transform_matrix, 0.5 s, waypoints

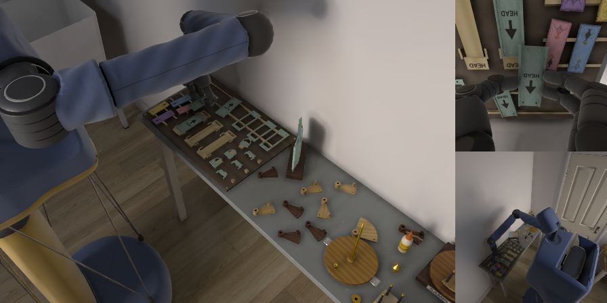R 673 113 852, 2 -1 -100, -3 100 -1, 38, tips 0 -31 159, 15 29 160, -15 29 160. Base. Camera 57 -1063 2033, 34 56 -75, 82 -57 -5
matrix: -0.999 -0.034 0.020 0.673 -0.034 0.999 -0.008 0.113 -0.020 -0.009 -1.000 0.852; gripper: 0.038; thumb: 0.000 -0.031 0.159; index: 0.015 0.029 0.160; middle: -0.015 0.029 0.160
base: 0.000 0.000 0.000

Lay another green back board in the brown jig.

matrix: -0.996 -0.086 0.014 0.607 -0.086 0.996 -0.013 0.017 -0.012 -0.014 -1.000 0.846; gripper: 0.023; thumb: 0.000 -0.026 0.157; index: 0.015 0.025 0.159; middle: -0.015 0.025 0.159
